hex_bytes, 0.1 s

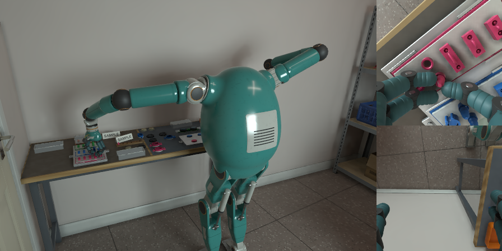R 523 501 1709, 1 100 1, -90 1 -44, 126, tips 0 -75 146, 12 74 147, -12 74 147. L -497 698 1281, 0 100 1, -95 0 30, 4, tips 0 11 129, 12 -11 130, -12 -8 130. Base. Camera 722, 1 38 93, 100 -1 0

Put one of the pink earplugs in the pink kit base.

800800800800800800000800800800800800800800800800800800800800800800FC0800800800800800800800800800800800800
